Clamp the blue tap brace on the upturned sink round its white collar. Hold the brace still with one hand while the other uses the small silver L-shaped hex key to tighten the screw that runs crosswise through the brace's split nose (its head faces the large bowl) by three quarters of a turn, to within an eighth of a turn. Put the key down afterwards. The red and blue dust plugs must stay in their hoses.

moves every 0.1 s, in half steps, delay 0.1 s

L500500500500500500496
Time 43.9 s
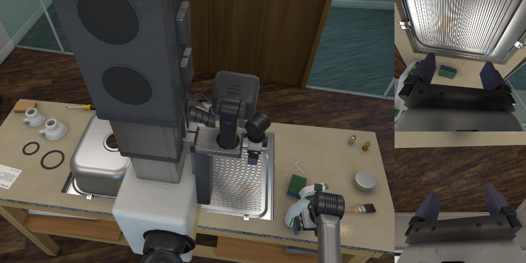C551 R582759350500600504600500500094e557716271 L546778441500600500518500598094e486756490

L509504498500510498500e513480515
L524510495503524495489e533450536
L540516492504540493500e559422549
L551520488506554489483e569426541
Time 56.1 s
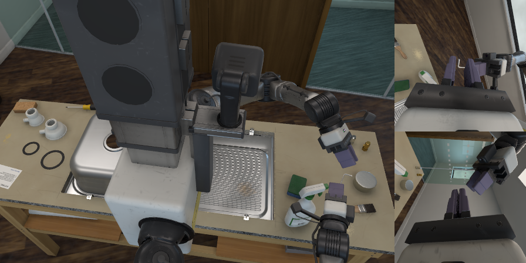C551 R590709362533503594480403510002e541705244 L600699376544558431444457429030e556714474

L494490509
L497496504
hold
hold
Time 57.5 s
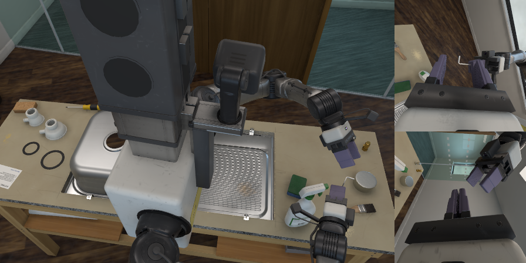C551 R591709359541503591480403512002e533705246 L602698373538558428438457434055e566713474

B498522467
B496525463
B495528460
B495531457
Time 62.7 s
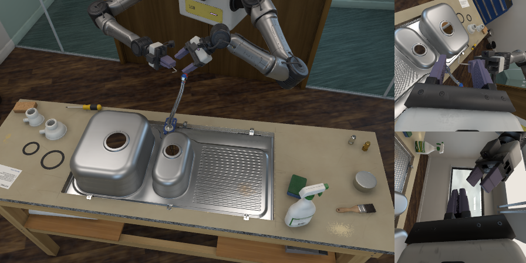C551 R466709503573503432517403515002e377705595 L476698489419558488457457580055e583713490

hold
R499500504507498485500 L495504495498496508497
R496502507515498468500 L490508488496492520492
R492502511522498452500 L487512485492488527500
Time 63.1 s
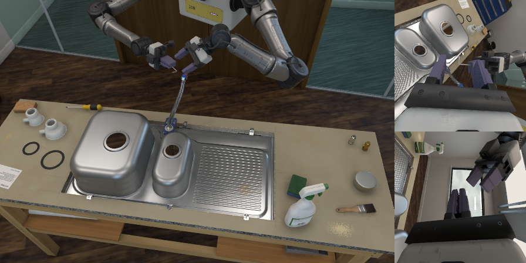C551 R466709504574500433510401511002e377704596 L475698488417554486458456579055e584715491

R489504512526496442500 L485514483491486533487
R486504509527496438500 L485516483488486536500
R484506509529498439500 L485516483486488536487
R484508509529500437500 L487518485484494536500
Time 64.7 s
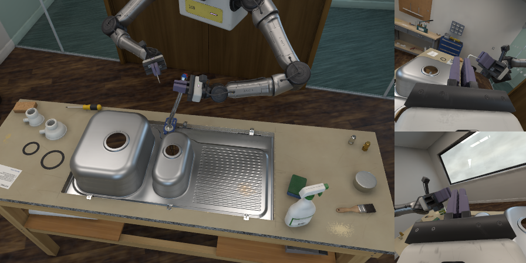C551 R446722509512468406407528478002e385736613 L467725489403481512515485598007e591721497

R468546508533518441500 L503558525482534486493
R469548510532520443500 L505558526485534483500
R471552512534522446500 L507556524486534479500
R472556517536524446500e511516506 L510556522486532477500
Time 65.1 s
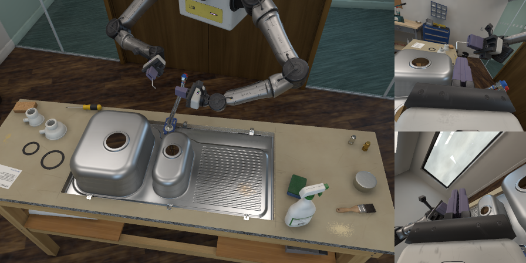C551 R438734511488495401430571505002e388742617 L468739495409497541541494591000e586714491

R474556519535526448500e511514504 L512558519488530477500e468466477
R477558524537528450500e514516503 L512558519489530475500
R480562527539530451500 L512558519489530473500
R481562531540532453500 L512562519491528474500
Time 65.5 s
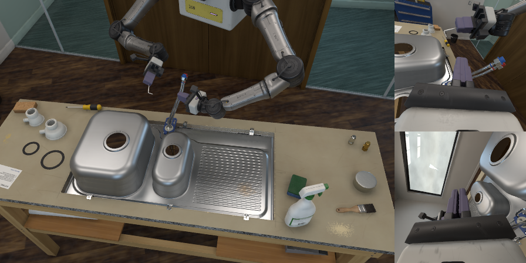C551 R434745515474524407460585534002e391745618 L470750499419514557557493582000e579707487

R483566535542530456500 L510566520491526474500
R484576540543526460500 L502568521493522476500
R486592538538520463500 L494568519495516483500
R490606527520504473500 L486568520496510489500
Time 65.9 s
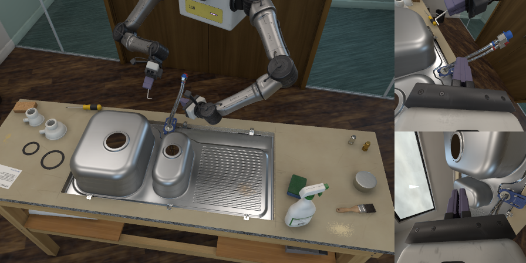C551 R430760523469560426497577563002e394749621 L472764503434530569569486571000e569708485

R493616513499486484500 L481566521497506493500e454528503
R493618505485472493500 L476564519499502496500
R494614499478466498500 L474562517
R496604497476468499500 L476556516
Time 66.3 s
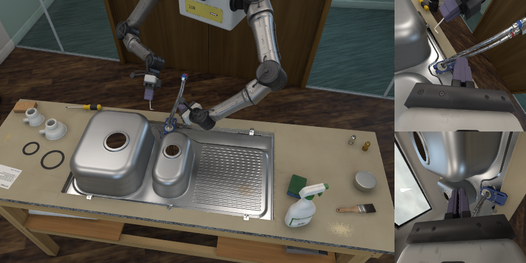C551 R428785525484562423498578563002e395752633 L468778507439534571571484569000e560716487

R498586498480472500500 L479546514
R498568500484478501500 L484536509
R498550500488484500500 L487526505
R500528500492490500500 L493514505
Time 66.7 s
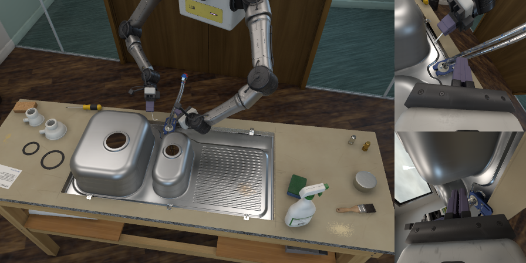C551 R428802525500551414488586550002e399756637 L463788510439534571571484569000e555722489

L498504502
hold
hold
R505506497500508500500
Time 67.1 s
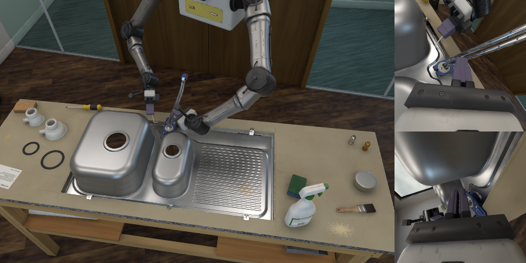C551 R428804525502549413487587548002e399756638 L463789510438534571571484569000e554723489

R509512494500516500500
R516520491500524500500
R517522489500530500500
R519524490500532500500
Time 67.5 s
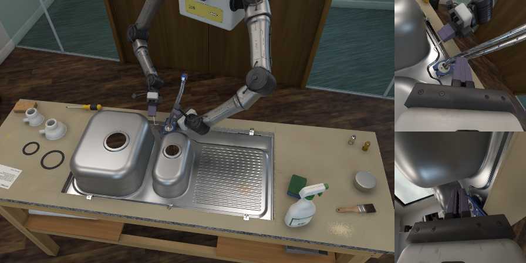C551 R431809523486549414496587550002e410764638 L463789510438534571571484569000e554723489

R520526490500532500500e574538487
R518526491500530500500e568530486
R516522491500524500500e562524486
R515520495500518500500
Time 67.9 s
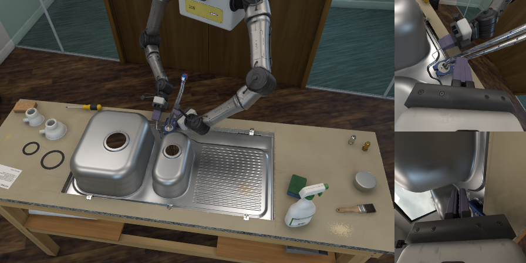C551 R435814521469549418506587549002e425771635 L463789510438534571571484569000e554723489

R513516497500514500500
R509510498500508500500
hold
hold
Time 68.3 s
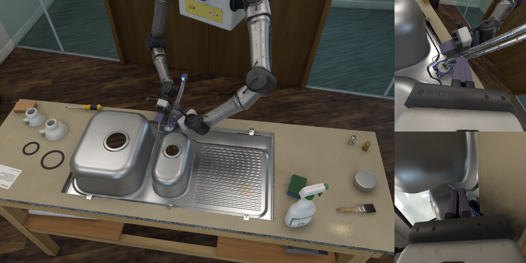C551 R436816520465549420509587549002e431772633 L463789510438534571571484569000e554723489

hold
L502512509
L504526521
L505542534
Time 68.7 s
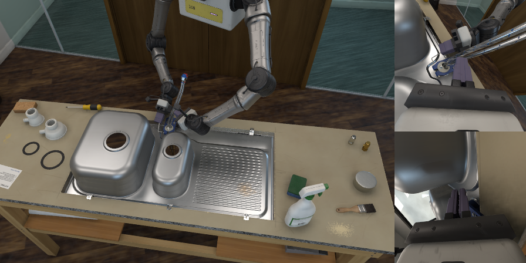C551 R436816520465549420509587549002e431772633 L463793513438534571571484569000e554724490

L504548538e489528514
L504552540
L500552539
L494554538
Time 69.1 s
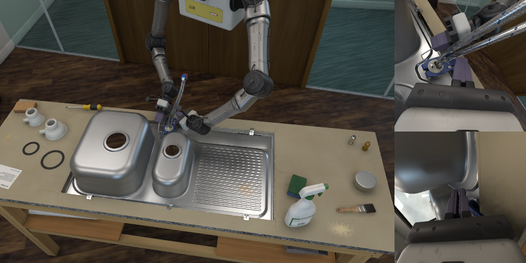C551 R436816520465549420509587549002e431772633 L464802520438534571571484569000e552731494

L486552536
L482544529
L483536521
L487526514
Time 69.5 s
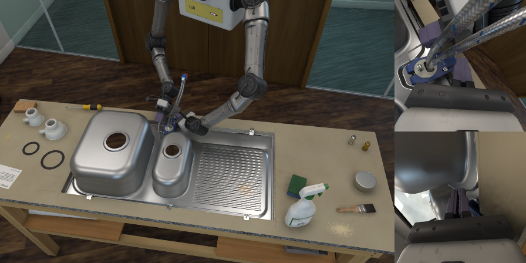C551 R436816520465549420509587549002e431772633 L460813527438534571571484569000e547739500

L490518510
hold
L498502500
hold
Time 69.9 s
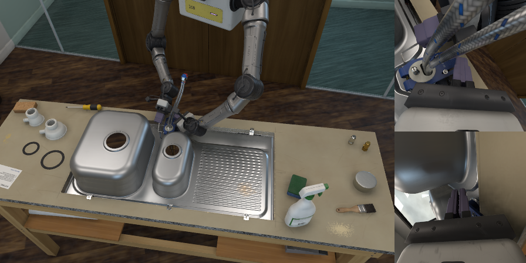C551 R436816520465549420509587549002e431772633 L459814528438534571571484569000e545741501

L500500500500502500500
hold
hold
R503500495501502496500 L500506500
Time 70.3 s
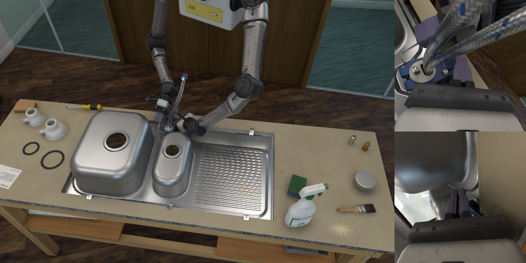C551 R436816520465549420509587549002e431772633 L459814528439534572571484568000e545741501

R508502491499504494500 L500512500
R507500493499504496500 L500510500
R507500497
R504500499
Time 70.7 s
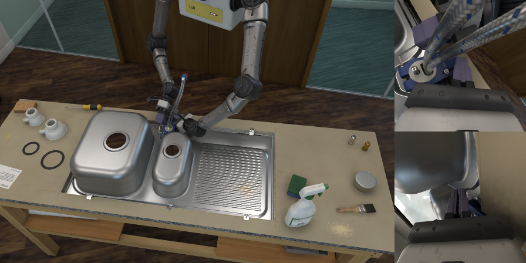C551 R437816519465550421512587548002e432773632 L459815528439534572571484568000e544742502

R504500501
R504500501
hold
hold
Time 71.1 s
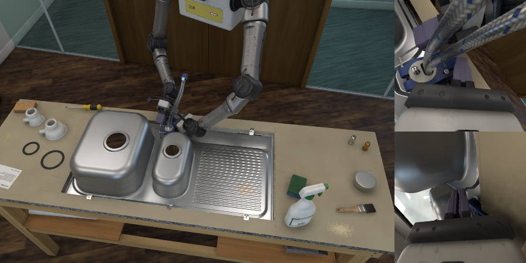C551 R438816519465550421512587549002e433773632 L459815528439534572571484568000e544742502

hold
R498498500502494509500
R496496499504488519500
R496494497503484525500
R499494496503484527500
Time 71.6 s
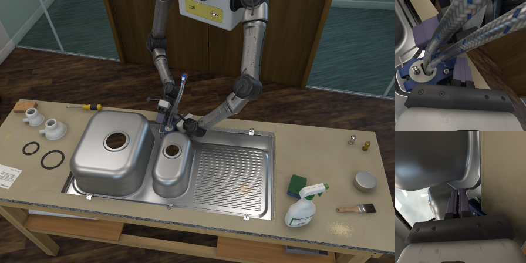C551 R437815519465548420502586551002e430772632 L459815528439534572571484568000e544742502

R500494498505484527500
R500496498505486524500
R500496498503492515500
R504498499
